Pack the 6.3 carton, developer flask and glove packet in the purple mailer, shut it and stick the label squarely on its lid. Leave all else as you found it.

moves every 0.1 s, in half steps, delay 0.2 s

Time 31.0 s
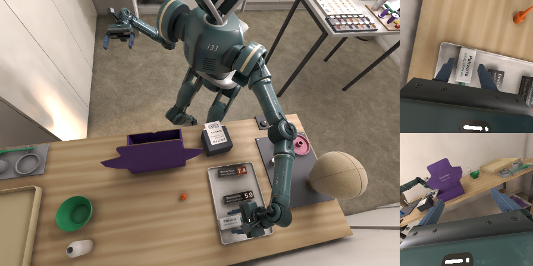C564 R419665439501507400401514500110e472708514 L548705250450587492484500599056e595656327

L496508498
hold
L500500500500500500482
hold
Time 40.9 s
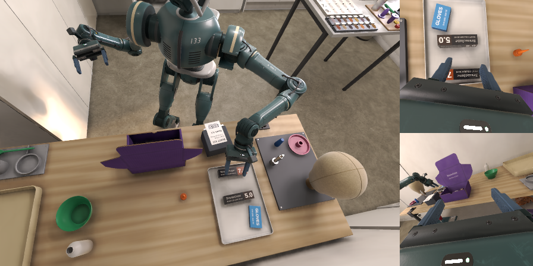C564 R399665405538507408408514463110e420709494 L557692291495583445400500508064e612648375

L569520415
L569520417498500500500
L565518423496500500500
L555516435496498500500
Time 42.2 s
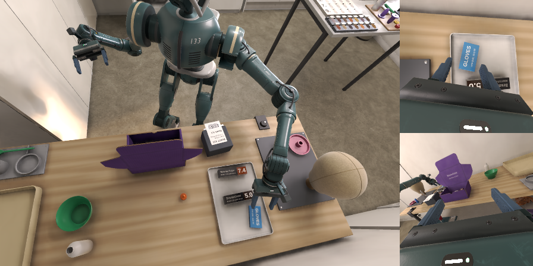C564 R399665405538507408408514463110e420709494 L579698263496582443400500507064e602652365

L492542476
L498542486
L500538490
L500524494
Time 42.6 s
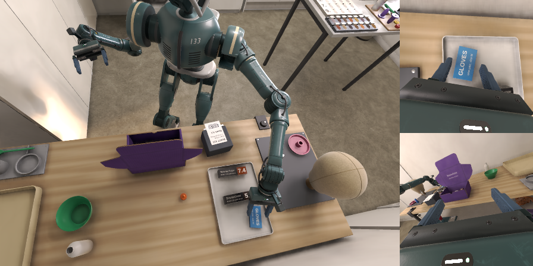C564 R399665405538507408408514463110e420709494 L576707256495582443400500508064e594656360

hold
L498500500
L500500500500500500481
hold
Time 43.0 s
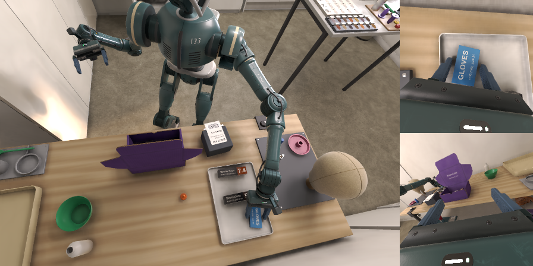C564 R399665405538507408408514463110e420709494 L576711255495582443400500508064e593657360

hold
hold
hold
hold
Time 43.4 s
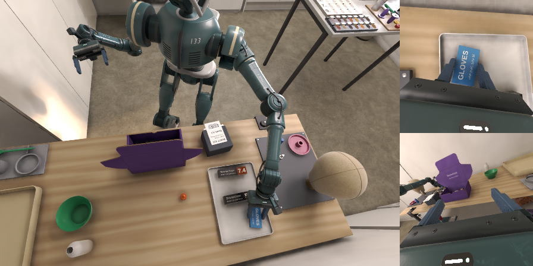C564 R399665405538507408408514463110e420709494 L576711255495582443400500508049e593657360

L498472502
L494446506502500500500
L480434530506500500500
L463440557510500500500
L453448575508500500500
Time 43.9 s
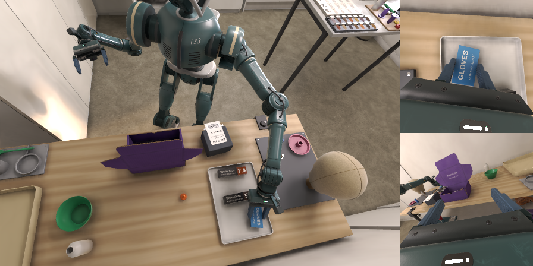C564 R399665404538507408408514463110e420709494 L576706255495582443400500508049e594655360

L449456583506500500500
L449464587506502498500
L447468589504506498500e534476527
L447472591504508500500e530480528
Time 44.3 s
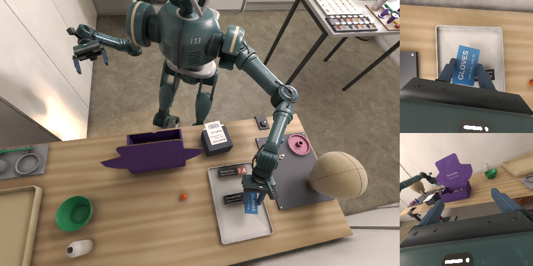C564 R399665405538507408408514463110e420709494 L565693272496585447400500508049e605649368

L447474593506508500500
L445478593506508500500
L443480591506510500500
L441482591506512502500
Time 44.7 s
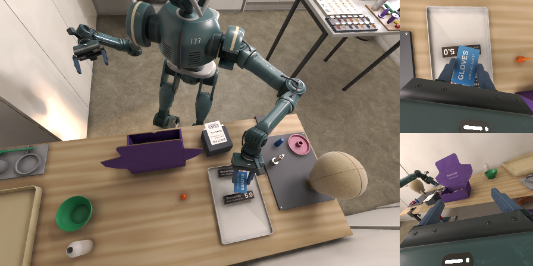C564 R399665405538507408408514463110e420709494 L555687292494586450401501513049e611645373

L437486589508512502500
L431488587508510500500
L425488583506508500500
L419490575506508502500
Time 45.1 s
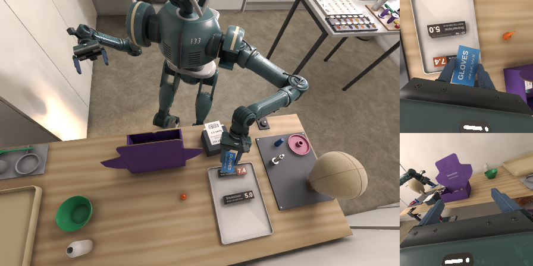C564 R399665405538507408408514463110e420709494 L542683311490588454402500521049e612644374

L415492567506506502500e455490459
L409494555504502502500e439488449
L403496543504496500500e425486441
L398500528502490500500
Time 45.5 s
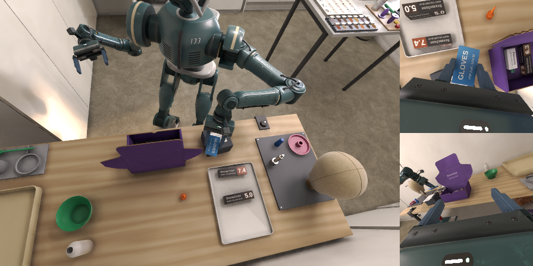C564 R399664404538507408408514463110e420708494 L525681326488590458403499525049e603643365

L396500514500486500500
L396504500496480502500
L398510488492474502500
L402518477490470500500
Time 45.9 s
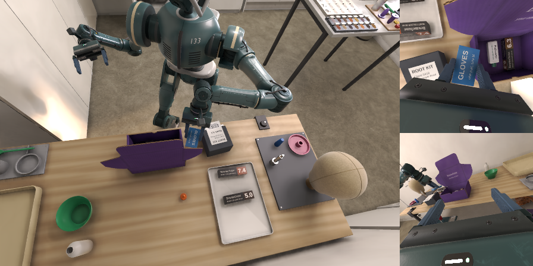C564 R399665405538507408408514463110e420709494 L507681332491590458402499519049e586641355

L406520471486468498500
L414522471482468498500
L428520475480472498500
L458514485486484498500
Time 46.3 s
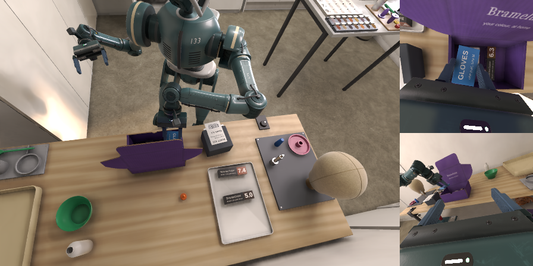C564 R399665404538507408408514463110e420709494 L483685327503586449400500494049e554642349

L486504494
L500500498
hold
L502502498
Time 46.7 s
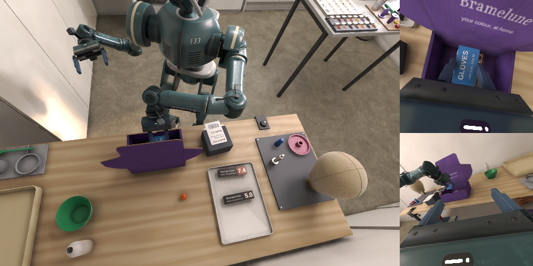C564 R399665405538507408408514463110e420709494 L475687324509582443401500484049e546643349

L512510484
L520520474
L518542478
L508562490
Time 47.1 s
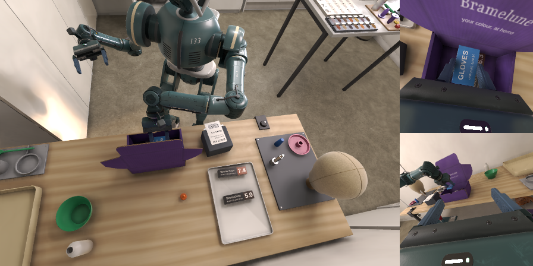C564 R399665405538507408408514463110e420709494 L477688322509582443401500484049e548644349

L502566498
L500558500e498524502
L500542500e498516502
L500526500500500500510e498508500
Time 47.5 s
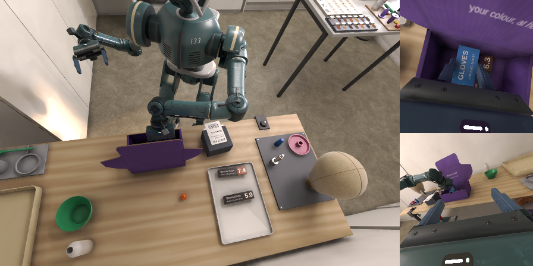C564 R399665404538507408408514463110e420708494 L478700320509582443401500484049e549650349

L500514502500500500509
hold
hold
hold
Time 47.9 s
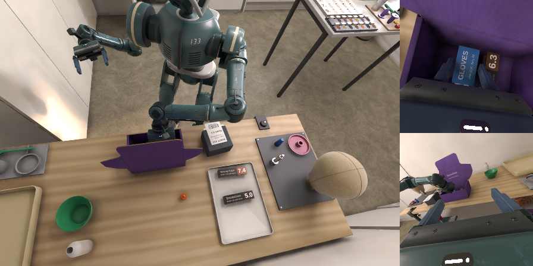C564 R399665404538507408408514463110e419709494 L478706320509582443401500484058e548651349

hold
R502498476500488502460 L500462502
R505494450502474504460 L500424506500502500478
R505490432504466508460 L500406510502512498500
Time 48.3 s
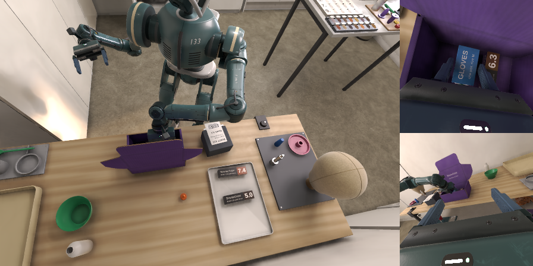C564 R399664403541507409409513460106e417709493 L478703320509582443401500484058e549650349

R503490426504464510460 L504410516504526498500
R501488422502468512460 L518412520506540498500
R501486420504472514460 L534414519506550498500
R503484420504476516466 L548412513506554498500
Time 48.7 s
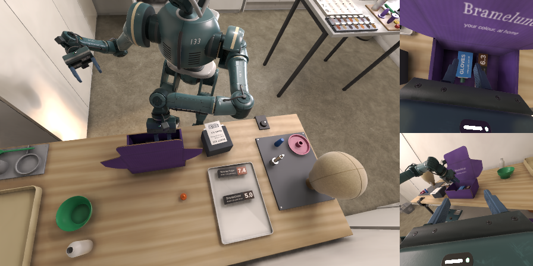C564 R400662387562513423422509438070e395701481 L480683323500583444400501502036e555640349

R501482422506478518500 L554412505506554500500
R499480422506482518500 L558418493506554500500
R499480422508486520500e447424427 L560424481506554502500
R499480426510490520500e461430421 L556434469504552504500
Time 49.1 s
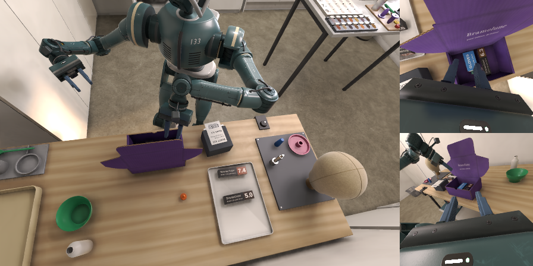C564 R400659373572523434432504427039e382690470 L489667325482585450407501536036e571635351

R497478428510492522500e475442414 L551444461502552504500
R497476428512494522500e488456398 L547456455500552504500
R499472426512494524500e500456386 L545462447500554506500
R501470424516494526500e510448384 L547468441498554506500
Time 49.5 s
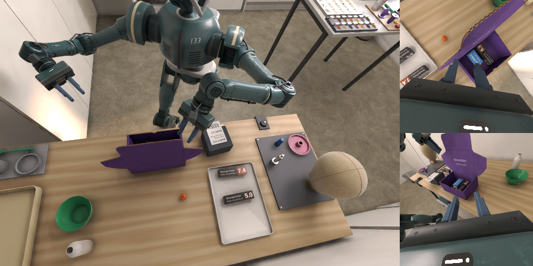C564 R400654355572540444439499421036e373673447 L502652317461585466431497572036e590634358

R501470426518494528500 L547472439496554506500
R501468428520496530500 L549478441494554508500
R501466430522496532500 L549480441492554508500
R503468438522496530500 L551482443490552506500
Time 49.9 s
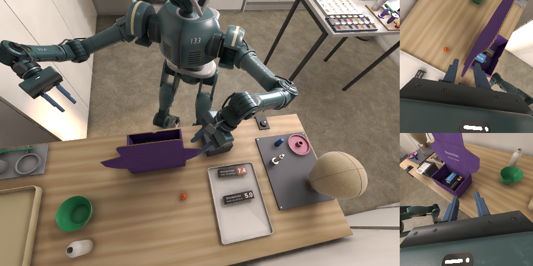C564 R400648339565561454443498418036e376660423 L512646304446582483464495593036e591636358

R503474448520498528500 L547486449492548506500
R502484468514500518500 L532492468494532504500
R502492488506500508500 L512496488496514502500
R500500498
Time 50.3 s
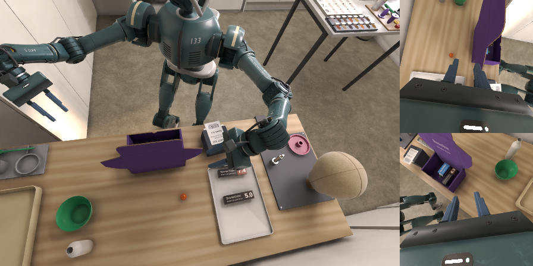C564 R400643329553577466446500416036e383646409 L521643295439579498495499600036e586635356

hold
L500502498
B500498502
B499494507
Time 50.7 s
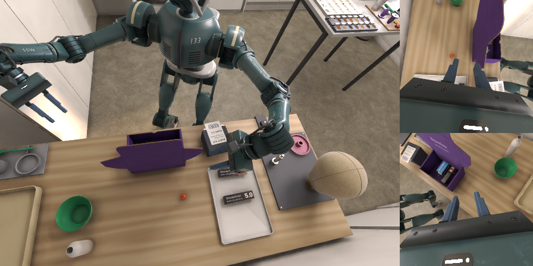C564 R400643328552579467446500416036e385643406 L521643294438579499498500600036e584634355

B499489514
B498483520
B498478525
B497474530
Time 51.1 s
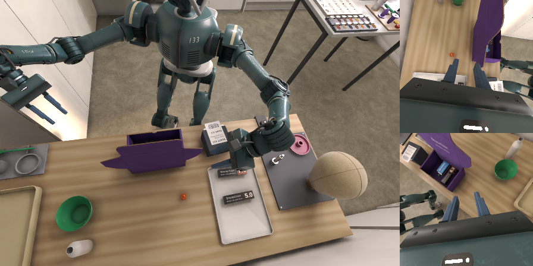C564 R401643326553579469449500414036e383643404 L523643296439579496494500600036e583635360

B497470535
B497467539
B497465541
B497463542
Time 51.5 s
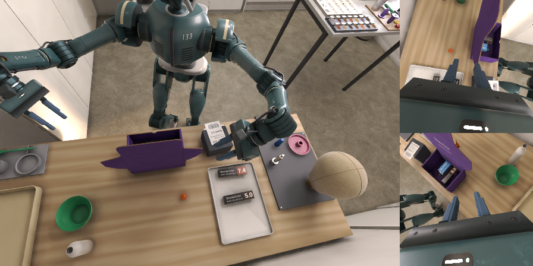C564 R402643322555579473456500410036e379643399 L527643302439579491486500599036e582635369

B497463543
B497463544
B497464543
B497465541
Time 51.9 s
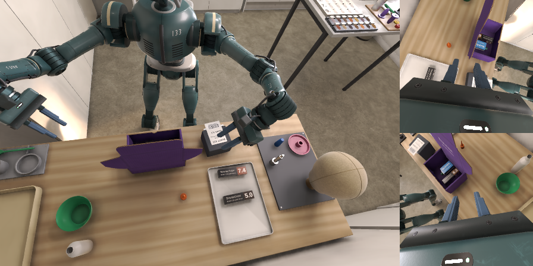C564 R405643314559579481470500405036e370643386 L531643313441579483472500596036e575635388

L500500500 B498467538
B498471534
R500500500 B498475530
B498479525
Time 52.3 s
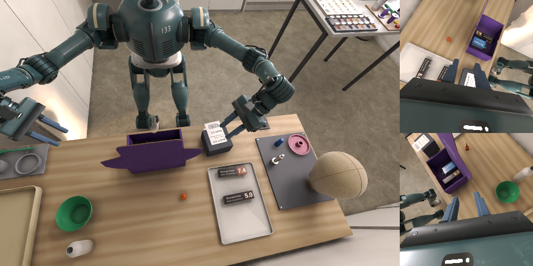C564 R408643308560579488481500402036e366643375 L534643322443579476461500592036e569635402

B498483520
B498488513
B499494507
hold
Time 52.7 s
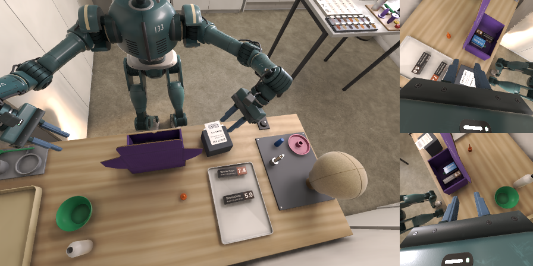C564 R410643306561579492487500401036e364643371 L535643326445579473456500590036e566635408

hold
hold
hold
hold
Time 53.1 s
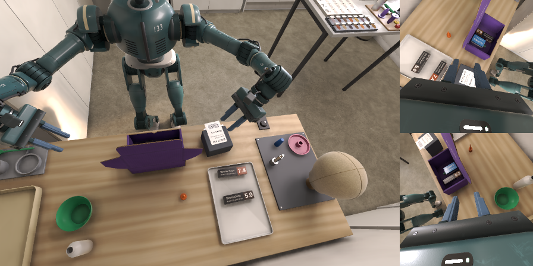C564 R411643306561579492487500401036e363643370 L535643327445579472455500589036e565635409

R500510500e500510500 L500510500e500510500
R500526500e500526500 L500526500e500526500
R500542500e500540500 L500542500e500540500
R500550500e498548500 L500550500e502548502
R500554500e496552502 L500554500e502550504
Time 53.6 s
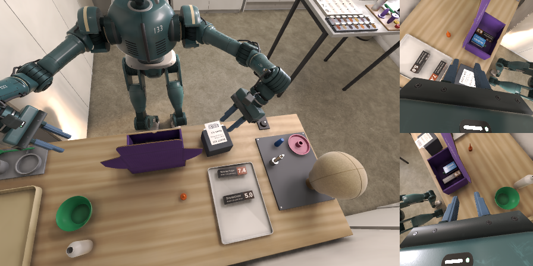C564 R411647306561579492487500401036e363648370 L535647327445579472455500589036e565640409

R500550500e498548500 L500550500e502548502
R500544500e500544500 L500544500e500544500
R500532500e504534498 L500532500e496536498
Re504518498 Le496518498
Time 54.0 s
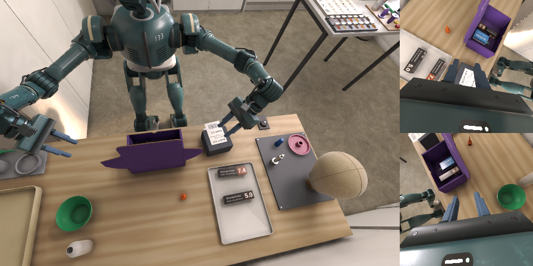C564 R411658306561579492487500401036e363658370 L535658327445579472455500589036e565650409

L500502500
hold
hold
hold
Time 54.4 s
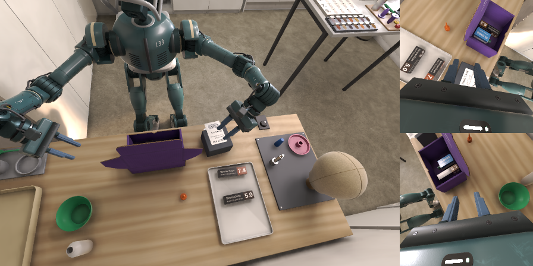C564 R411660306561579492487500401036e363661370 L535660327445579472455500589036e565652409

R530502482 L476500472
R561506465 L451500447
R579524461 L433518435
R578540471 L429536443
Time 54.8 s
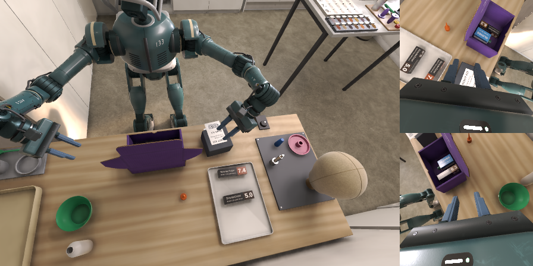C564 R413660304561579492487500401036e365660369 L533660325445579472455500589036e563652407

R566550487 L435550463
R550554499 L448556481
R542552507 L458554491
R536546507 L464548495
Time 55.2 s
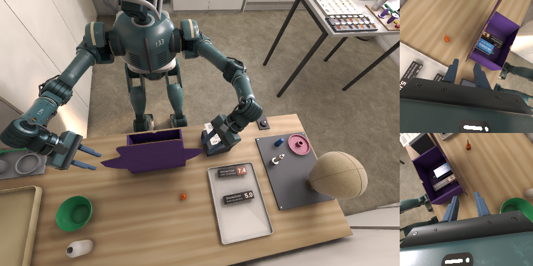C564 R429668298561579492487500401036e376661365 L519667314445579473455500589036e553652398

R522528504 L478530496
hold
hold
R498500500
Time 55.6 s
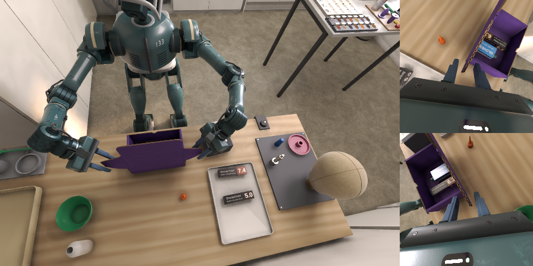C564 R436677300561579492487500401036e376668366 L511677312445579472455500589036e553658398

L500500500
hold
R500500502500500500464 L500498502500500500464
R498500504 L502496506
R498500508500498500500 L502494508
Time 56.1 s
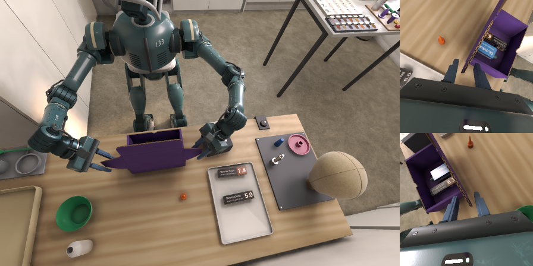C564 R436677300561579492487500401036e376668366 L511677312445579472455500589036e553658398

R498500512 L500496510
R500500514 L496498512
R500500514 L494500514
R502500514500508500500 L494500514500490500500
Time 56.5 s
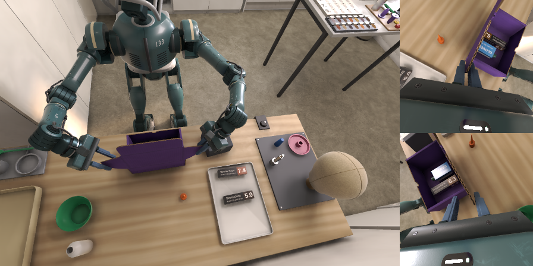C564 R436677302561579493488500401029e374669366 L511676315445579472455500589003e555658399

R504500516500524500500 L490500514500474500500
R504500518500536500500 L490500514500464500500
R504500516500540500500e474524512 L490500514500462500500
R504498514500540500500 L490500512502460500500
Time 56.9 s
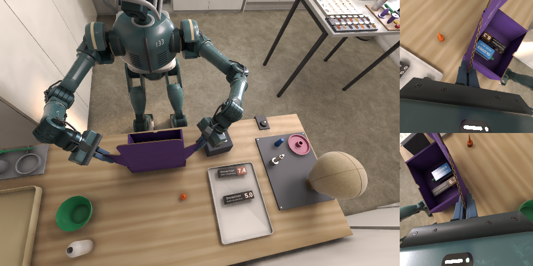C564 R436677305559579484473500404003e369673368 L510676318450579464442500581002e561659404

R506498514500538500500 L490498510502460500500
R506498514500538500500 L488498510502460500500
R508500514500540498500 L488500510502460500500
R510500512500540500500 L488500508502460500500
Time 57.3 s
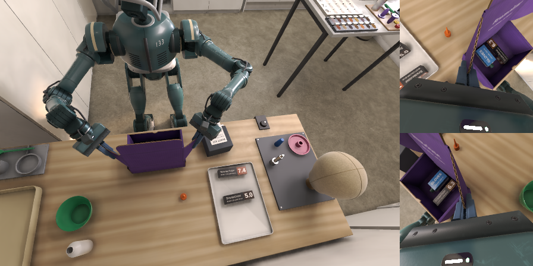C564 R437677308553579470450500413002e366676370 L507676320460579452423500564002e564659407

R510500512500540500500 L488500508502460500500
R510498510498540498500 L486500506502460500500
R510498510498538500500 L484500506502460500500
R512498510500538500500 L486500506502460500500
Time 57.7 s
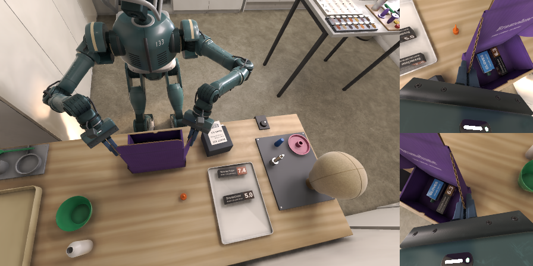C564 R440677311541579454425500434002e365676370 L504676322478578442407500536002e564656408

R514500508500540498500 L486500504502460500500
R514500508498540498500 L486500502502460500500
R514498506498540500500 L484500502502460500500
R512500506498536500500 L486502502502464500500
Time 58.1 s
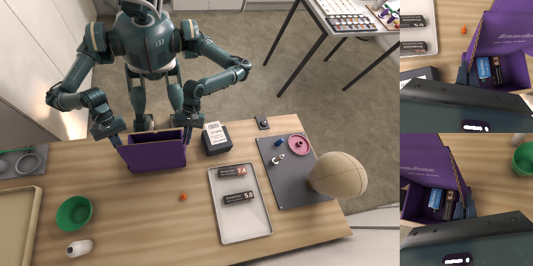C564 R443677313526579444409500458003e371675368 L501676322495578438400500508002e559653403

R510500504496532498500 L488502502500468500500
R506504508490526496500e506496498 L490504504492474500500
R502508512478518494500e484500504 L492508512482480498500
R498514518470510494500 L496516518472488494500
